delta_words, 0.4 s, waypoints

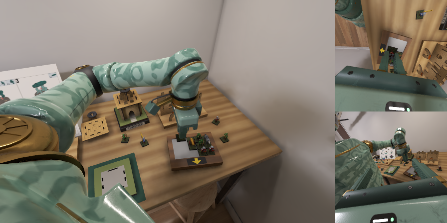R 291 185 47, -86 7 51, 51 12 85, 110. L 43 369 292, 2 100 1, -17 0 99, 14. Base. Head 41 44. Camera 1382, 0 69 72, 100 0 0

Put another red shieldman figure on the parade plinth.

R right 0 tipaway 0 L down 54 tipaway 0 close 2 B500500500
